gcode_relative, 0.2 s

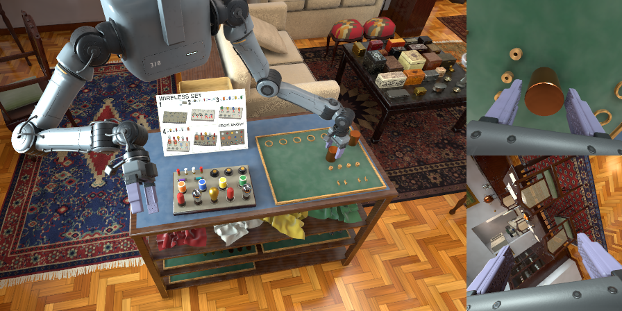R 525 -291 1295, 85 -22 -47, -37 38 -85, 94. L 382 615 889, 0 0 -100, -100 9 0, 65. Base. Camera 1038 -324 2030, -57 33 -75, 50 86 0

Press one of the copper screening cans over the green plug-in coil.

T2 G91 G1 X-0.1 Y0.0 Z-1.1 A0.0 B0.0 C0.0 S58.6
